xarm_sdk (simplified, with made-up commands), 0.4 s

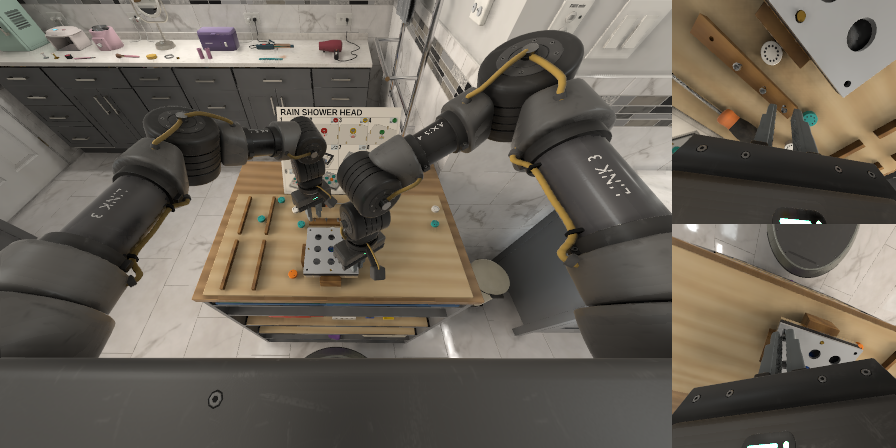R 375 -52 111, 0 0 -100, -54 84 0, 8. L 582 73 56, 0 0 -100, -54 84 0, 22. Base. Head 0 54. Camera 123 0 647, 58 0 -81, 0 -100 0
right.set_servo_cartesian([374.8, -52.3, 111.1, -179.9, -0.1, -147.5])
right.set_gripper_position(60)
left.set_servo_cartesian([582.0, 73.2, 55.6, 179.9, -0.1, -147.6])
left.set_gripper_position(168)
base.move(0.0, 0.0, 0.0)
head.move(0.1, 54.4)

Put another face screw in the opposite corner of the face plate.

right.set_servo_cartesian([375.7, -52.5, 105.0, -180.0, -0.1, -147.5])
right.set_gripper_position(0)
left.set_servo_cartesian([582.8, 73.2, 44.9, 180.0, 0.0, -147.6])
